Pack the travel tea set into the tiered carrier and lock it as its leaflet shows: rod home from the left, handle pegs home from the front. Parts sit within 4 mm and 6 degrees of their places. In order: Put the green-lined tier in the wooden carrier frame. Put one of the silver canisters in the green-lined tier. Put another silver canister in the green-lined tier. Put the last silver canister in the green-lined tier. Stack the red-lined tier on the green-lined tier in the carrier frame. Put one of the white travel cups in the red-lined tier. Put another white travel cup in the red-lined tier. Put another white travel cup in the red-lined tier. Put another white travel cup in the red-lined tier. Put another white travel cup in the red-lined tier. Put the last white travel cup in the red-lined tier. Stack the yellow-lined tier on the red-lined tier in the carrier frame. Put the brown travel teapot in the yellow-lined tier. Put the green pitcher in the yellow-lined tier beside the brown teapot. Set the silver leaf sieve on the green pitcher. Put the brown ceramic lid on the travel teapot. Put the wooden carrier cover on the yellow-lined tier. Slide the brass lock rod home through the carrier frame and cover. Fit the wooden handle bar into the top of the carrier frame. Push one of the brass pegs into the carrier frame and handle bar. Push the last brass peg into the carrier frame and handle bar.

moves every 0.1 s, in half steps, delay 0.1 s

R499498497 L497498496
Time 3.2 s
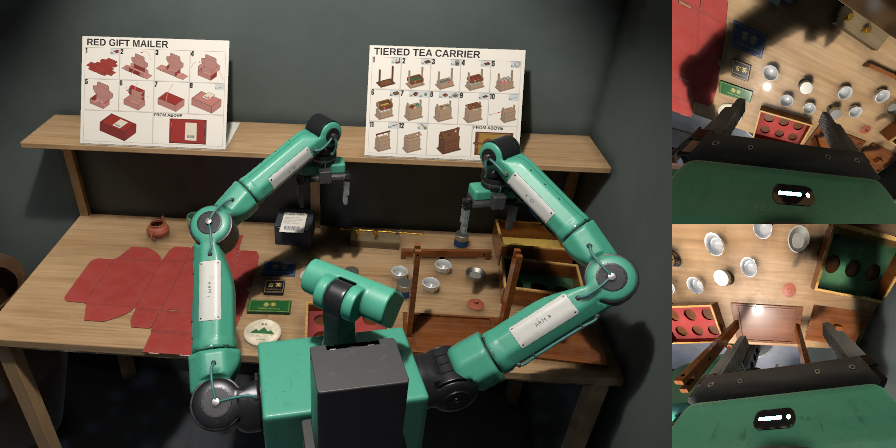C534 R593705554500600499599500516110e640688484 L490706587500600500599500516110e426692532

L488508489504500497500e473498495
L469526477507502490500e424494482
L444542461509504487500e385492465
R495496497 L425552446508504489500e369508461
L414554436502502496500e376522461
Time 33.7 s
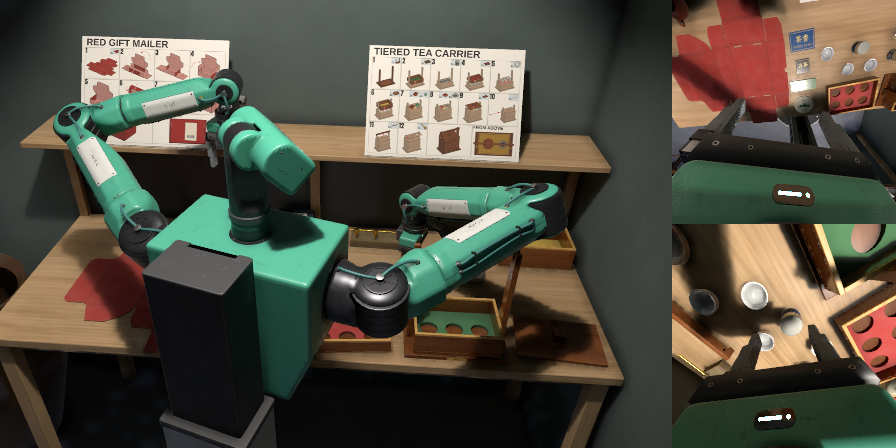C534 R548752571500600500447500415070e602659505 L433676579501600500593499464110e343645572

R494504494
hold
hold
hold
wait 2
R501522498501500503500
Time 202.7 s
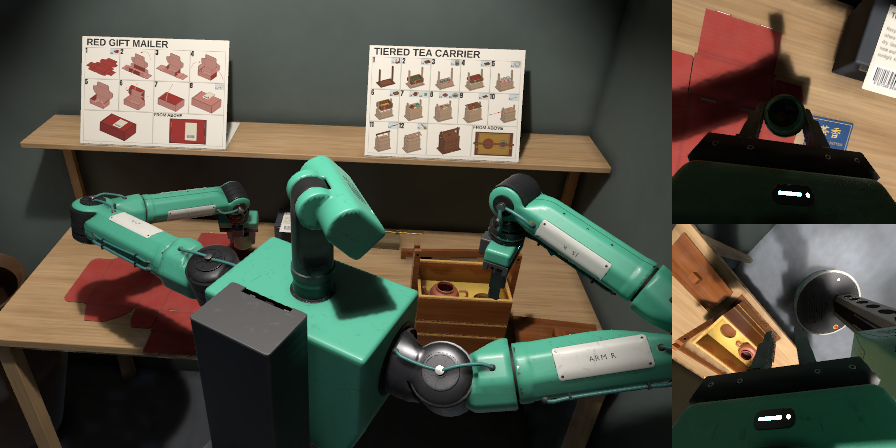C534 R578687472500600499448499415030e639657407 L435753610501593538600500496052e356687540

L624476455500524500500e558468565
L623476457500522500500
L623474457500524500500
L621476456498524499500
L621476456499522497500
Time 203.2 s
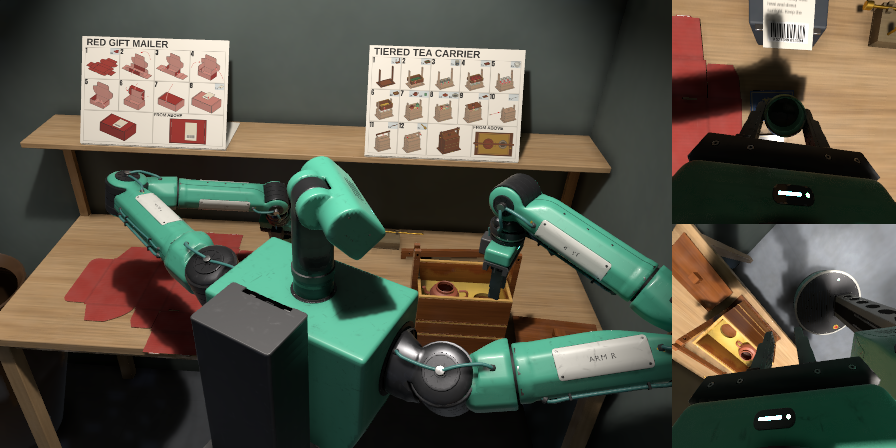C534 R578687472500600499448499415030e639657407 L471747598510593536596500473052e374679558

L623474457501522498500e596468563
L620472458500524500500e601464557
L619468460500524500500e605466550
L622464459501524498500e609466542
L621462461501522498500
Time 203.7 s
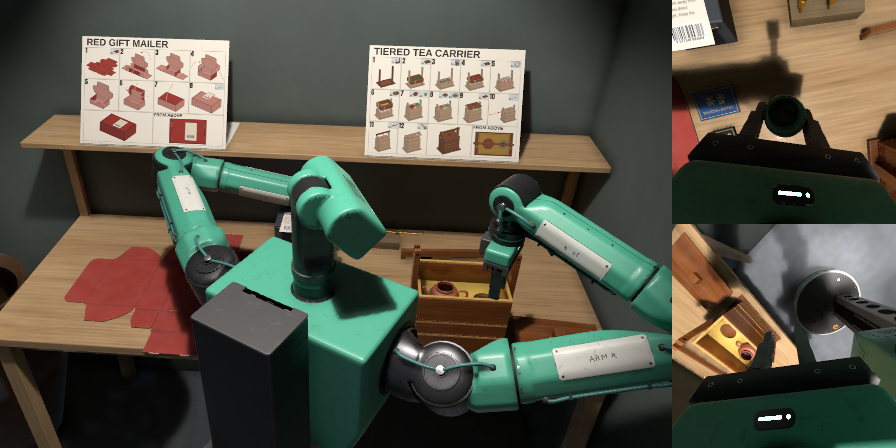C534 R578687472500600499448499415030e639657407 L501740588517593534589501455052e401670573

L618458461500524500500
L617456463498524499500
L617454463499522497500
L618454461501524498500e610472507
L617454463501524498500e609472500
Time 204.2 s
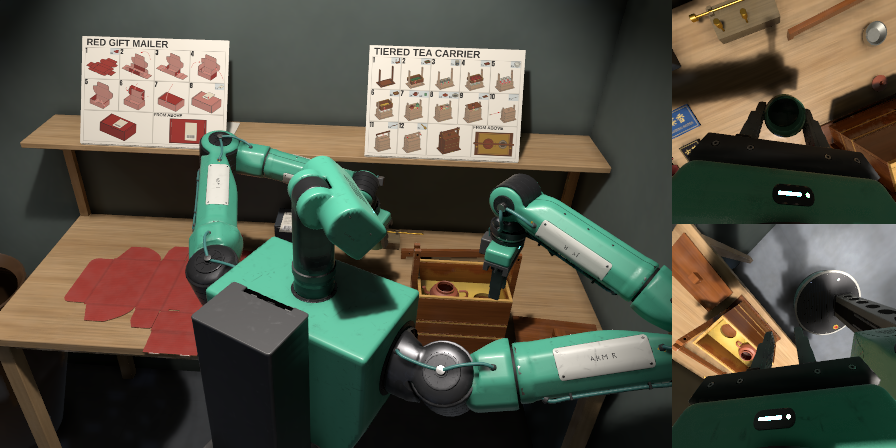C534 R578687472500600499448499415030e639657407 L533729578523593529577500436052e430663578

L615456464501522498500e603478494
L615458464501522498500
L615456464501524498500
L614456457500524500500
L612458449500524500500
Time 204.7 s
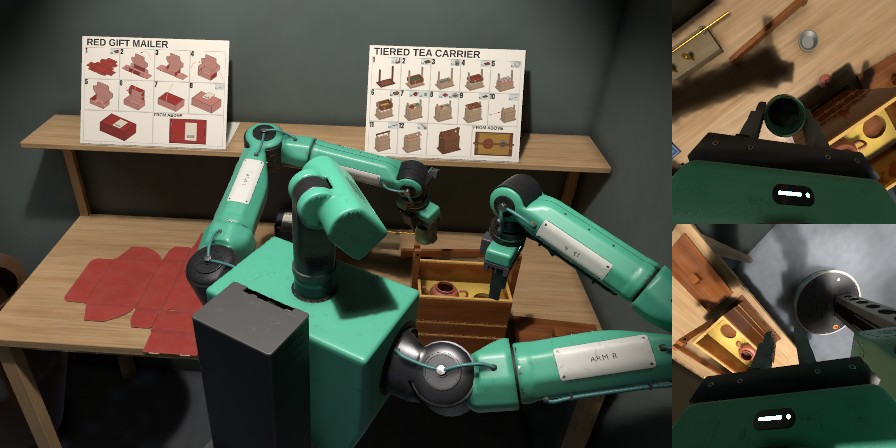C534 R578687472500600499448499415030e639657407 L565718568529593523562500421052e458658575

L600464431501526498500
L588472413499526497500e584492466
L566482397499524497500
L551490384501524498500
L539504380501524498500
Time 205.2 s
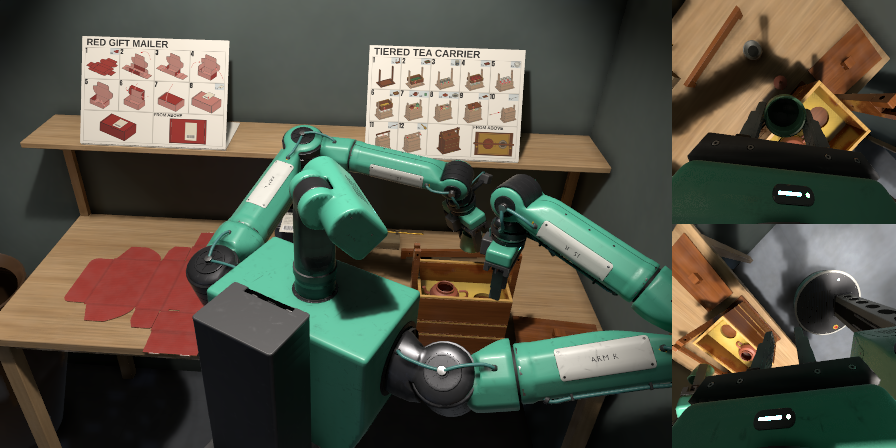C534 R578687472500600499448499415030e639657407 L589712540534593515540500408052e481656566

L534518391500520500500
L521546427498514499500
L510570464
L502574488
L499558497
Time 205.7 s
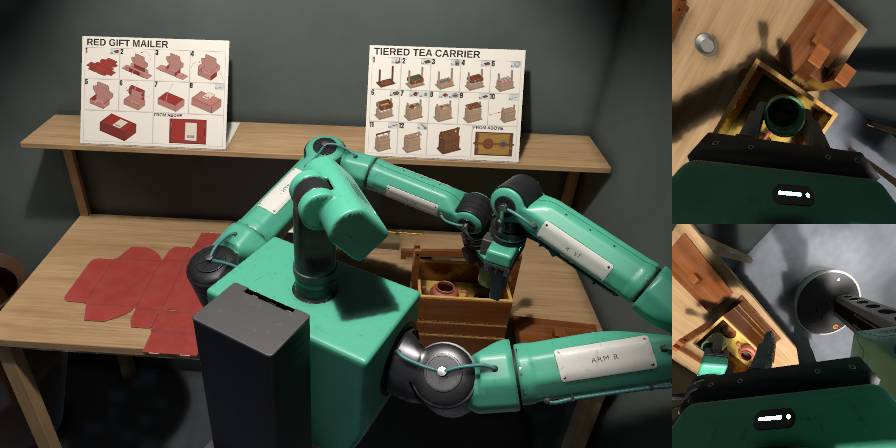C534 R578687472500600499448499415030e639657408 L593726527536593512532500405052e491662562

L496530498
L496508498
hold
hold
hold
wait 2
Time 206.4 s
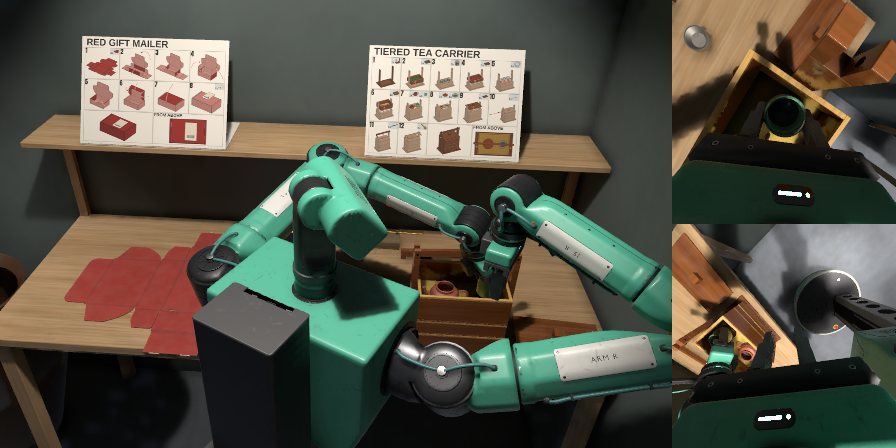C534 R578687472500600499448499415030e639657407 L593730527536593512532500405052e491664562

hold
L496498500
L493498501
hold
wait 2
L497510501501502498500
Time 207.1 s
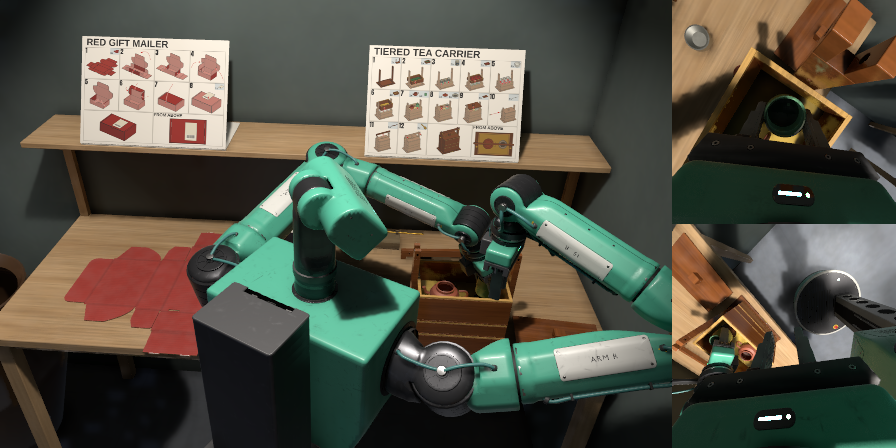C534 R578687472500600499448499415030e639657407 L593730527536593512532500405052e491664562

L497522501502502496500
L496526500
L496522500
L496520498e505506498
L496518498
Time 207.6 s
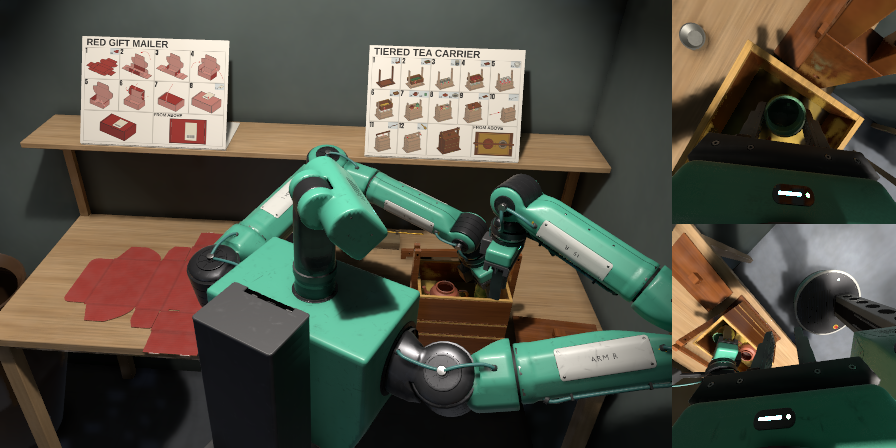C534 R578687472500600499448499415030e639657407 L593736527537592512531500405052e491667563

L498508499
hold
hold
L496498498
L496498498501500498516
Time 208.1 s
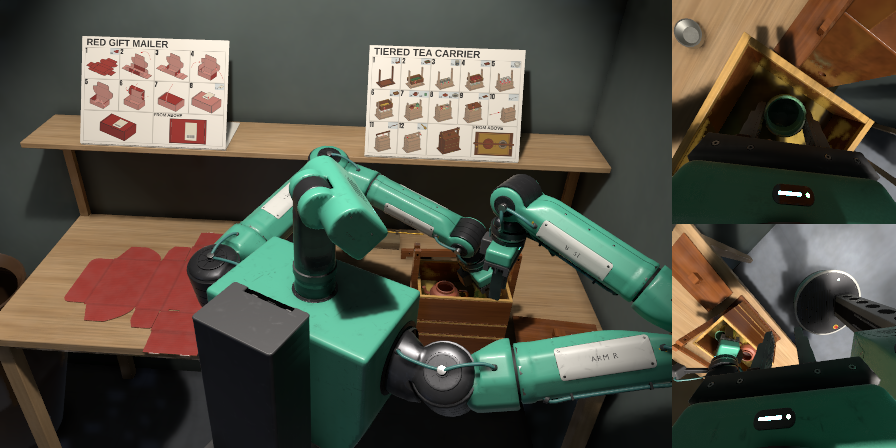C534 R578687472500600499448499415030e639657407 L593738527537592512531500405052e492667563

hold
hold
L497498501
L497494501
L497470501
L498440499
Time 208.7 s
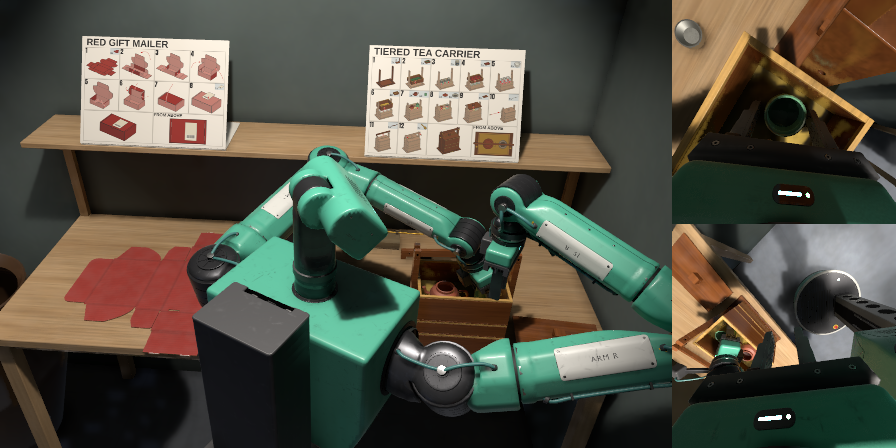C534 R578688472500600499448499415030e639657407 L593735527537592512531500405068e491666563

L496420498
L495416504500500500518
L498428533497498501500
L500448568496494500500
L504474602495488497500
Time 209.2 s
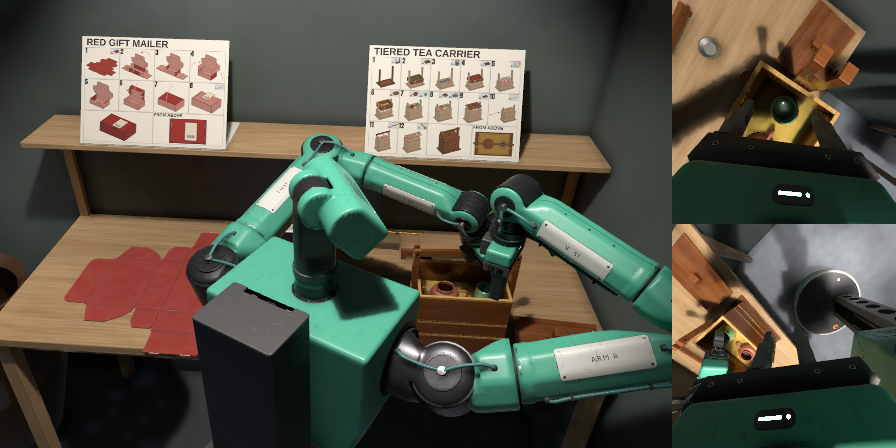C534 R578687472500600500448500415030e639657407 L593718532537592512533499405086e486659564

L508498620496484495500
L516520622495482497500
L522536616496482498500
L525558606500484500500
L523576596502484501500
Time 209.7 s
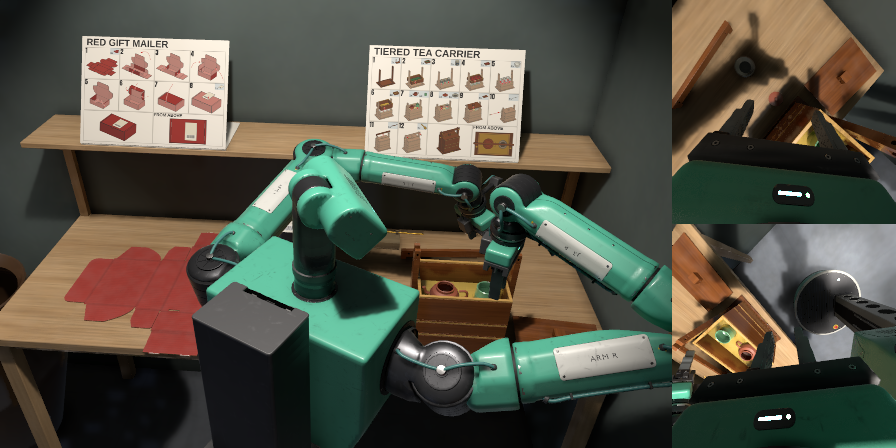C534 R578687472500600499448499415030e639657407 L598724566537592514547494412086e485668567

L522590587503484504500
L520596581504484505500
L519598574505484503500
L516594568506482501500
L512578554506484501500
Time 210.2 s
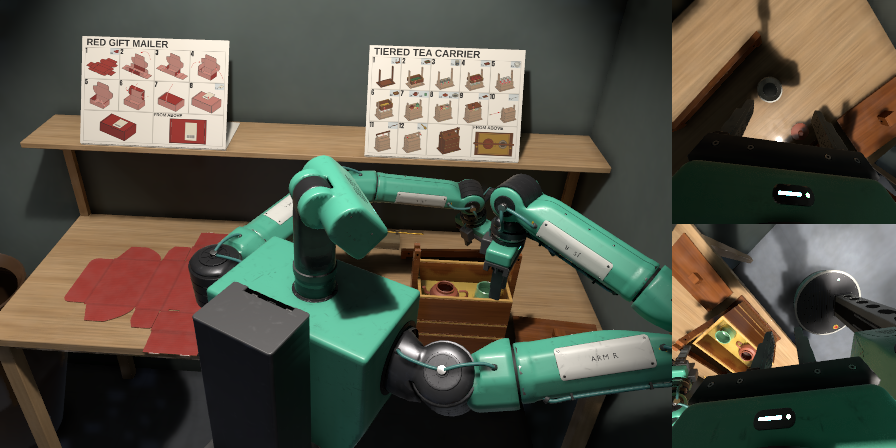C534 R578687472500600499448499415030e639657407 L604747586531593520559498419086e495685562

L508552536504488500500
L504526518
L500506504503498499500
hold
hold
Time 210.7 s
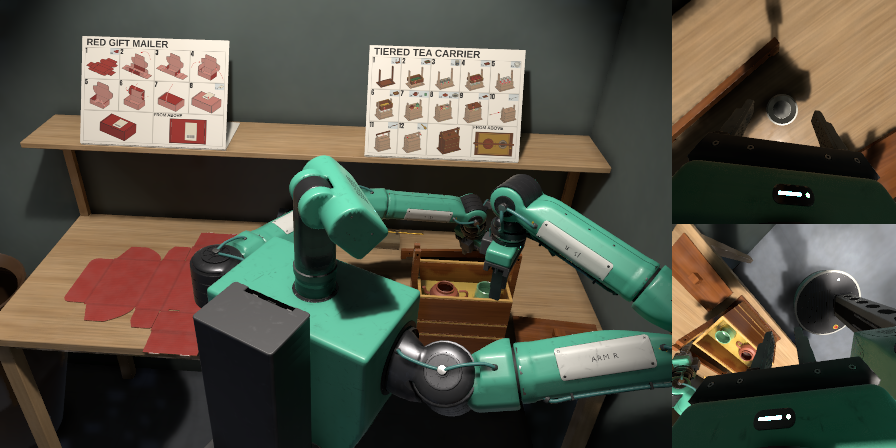C534 R578687472500600499448499415030e639657407 L605757593529592525565500424086e499690559

hold
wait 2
L497520496
L497540496498500499500
L496550498
L498544499
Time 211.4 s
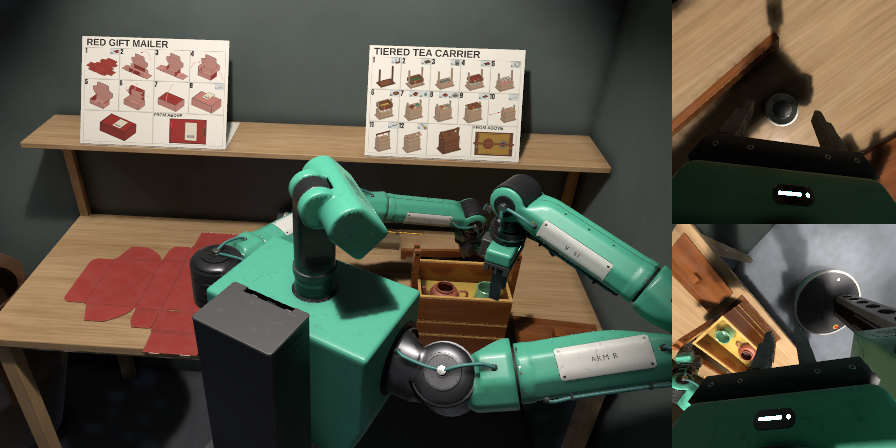C534 R578687472500600499448499415030e639657407 L606764593529593524565499424086e500694558

L497542496
L496534498500500500500
L496520498
hold
hold
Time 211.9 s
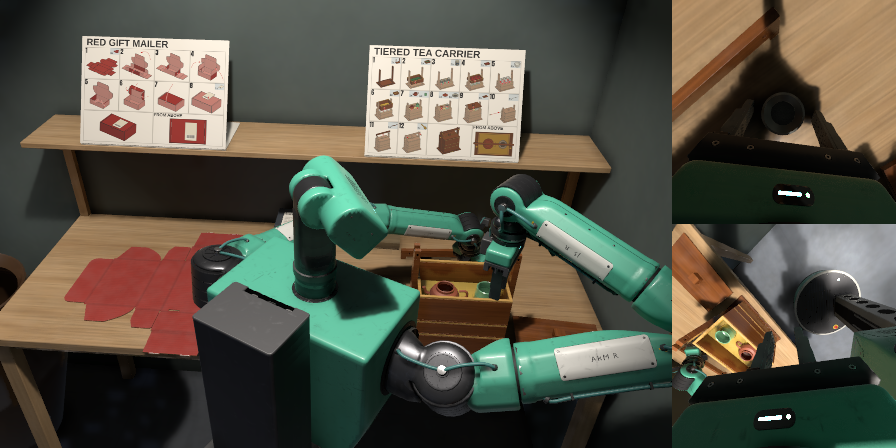C534 R578687472500600499448499415030e639657407 L606772593529593524565499424086e502699557

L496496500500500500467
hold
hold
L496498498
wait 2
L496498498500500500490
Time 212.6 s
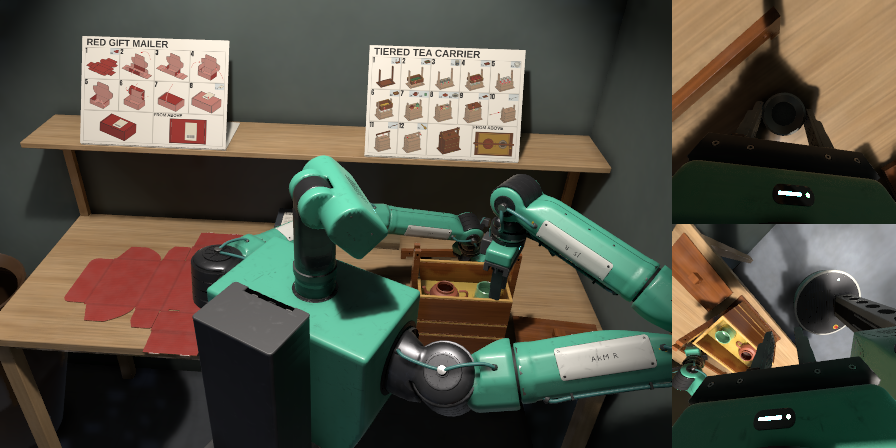C534 R578687472500600499448499415030e639657407 L605772593529593524565500424059e501699557

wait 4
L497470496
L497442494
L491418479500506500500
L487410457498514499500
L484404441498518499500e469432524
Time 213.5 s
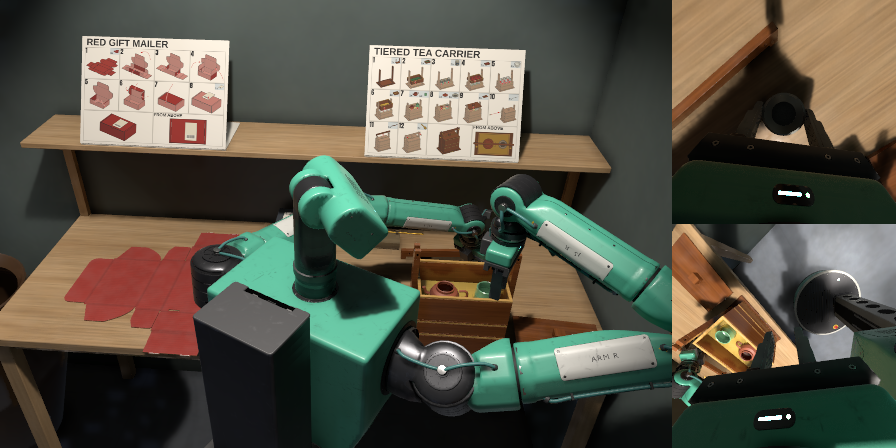C534 R578687472500600499448499415030e639657407 L604757588530593523561499421060e497689562

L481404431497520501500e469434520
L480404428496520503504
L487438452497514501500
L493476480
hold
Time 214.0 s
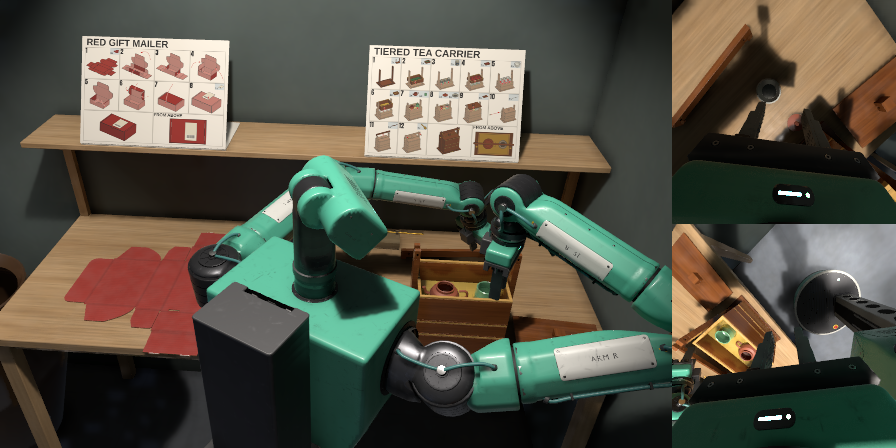C534 R578687472500600500448500415030e639657407 L601739575532593517550499413053e490676565

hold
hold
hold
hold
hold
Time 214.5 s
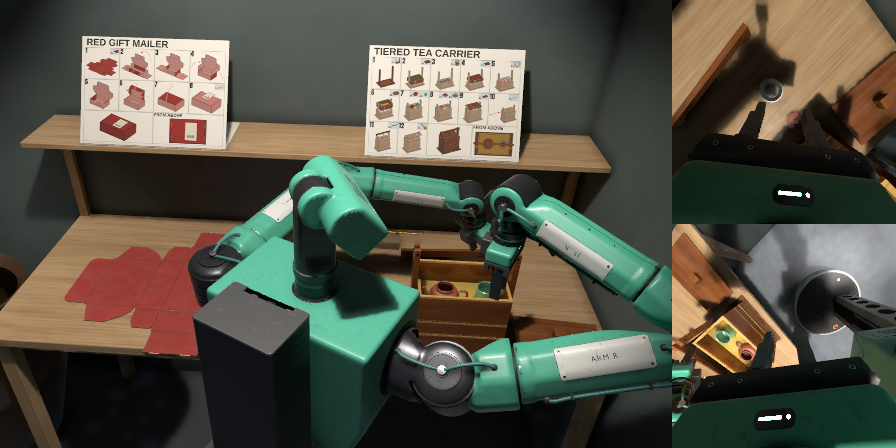C534 R578687472500600499448499415030e639657407 L601739575532593517550498413053e490676565

L501518514500496500533
L505538528500490500500
L510560537502482501500
L511570538503478499500
L510560528504480497500
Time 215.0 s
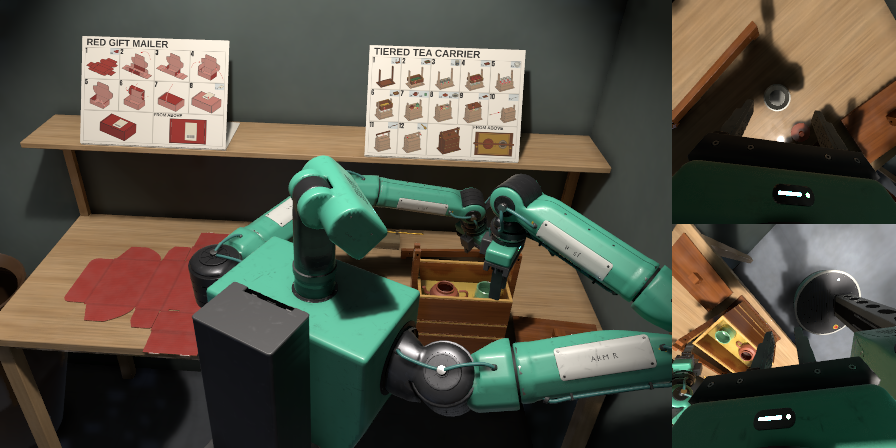C534 R578688472500600499448499415030e639657407 L604753583529593522561499421086e495684563

L503542520503486499500
L500520509503494499500
hold
hold
hold
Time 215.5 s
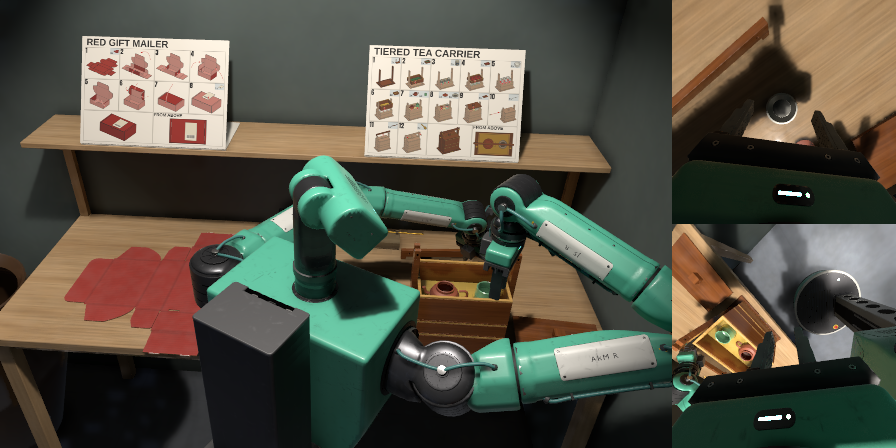C534 R578687472500600499448499415030e639657407 L605757585529593524564500424086e497687561

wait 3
L498520499
L498542499500498500500
L498550499
L497546501
L496542500
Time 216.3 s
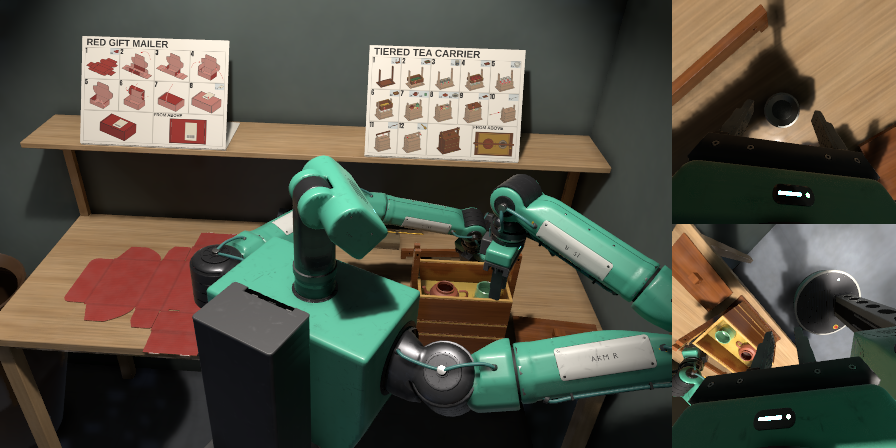C534 R578687472500600499448499415030e639657407 L605765585528593524565500424086e499693560

L496534498
L496518498
L498504499
hold
L496498498498500499467
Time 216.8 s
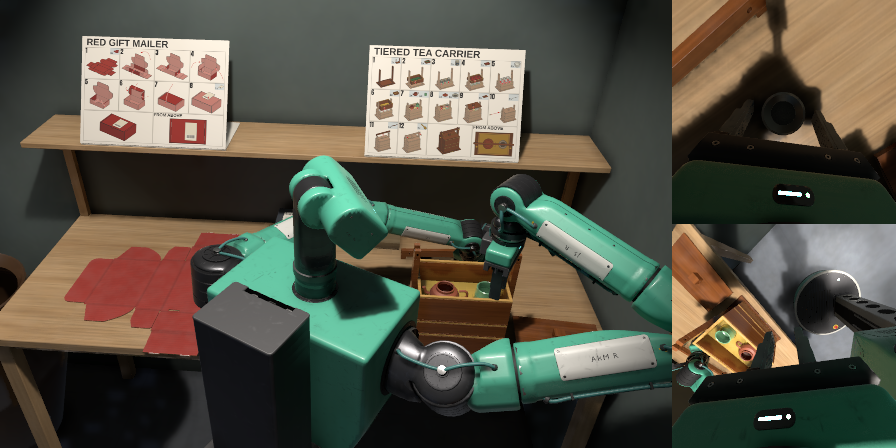C534 R578687472500600499448499415030e639657407 L605772585528593524565500424086e500696559

hold
hold
hold
hold
hold
L496466498500502500490
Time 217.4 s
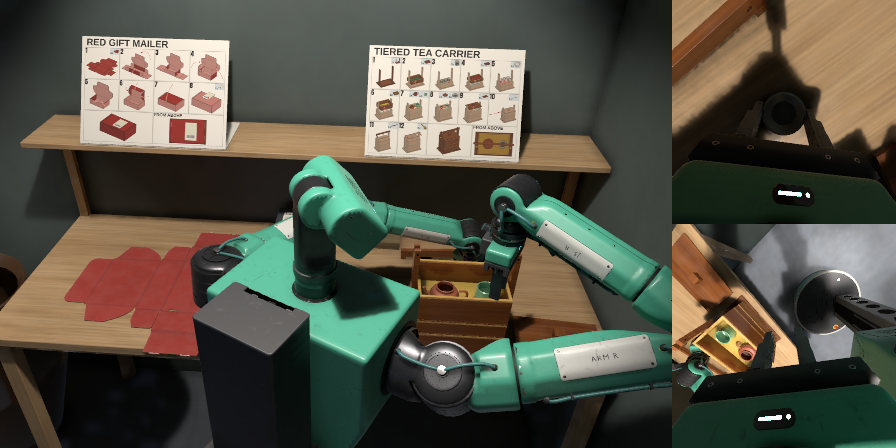C534 R578687472500600499448499415030e639657407 L605772585529593524565499424059e499696559

L496432495500504500500
L492406485497510501500
L487394468495518502500
L482386457495522502500
L479384446496524503500
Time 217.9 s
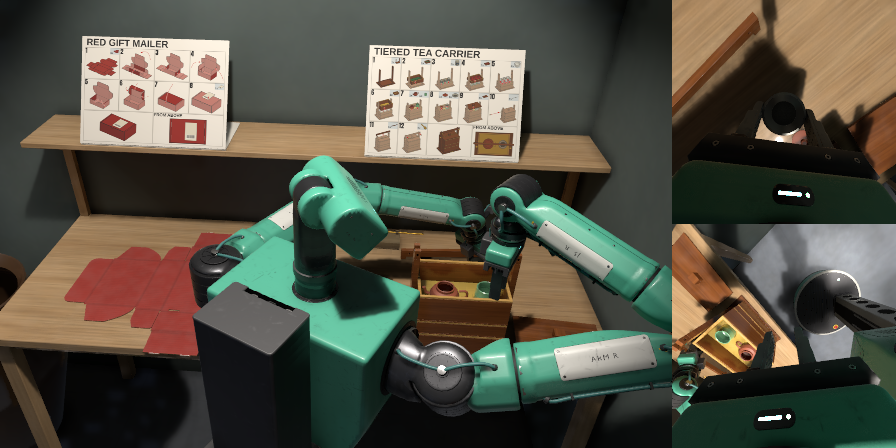C534 R578687472500600499448499415030e639657407 L602745578531594517554498416059e493682564

L478390436497524501500
L478390427498524499500
L476400417498524499500
L477410408500524500500
L473434395501524498500e486454497
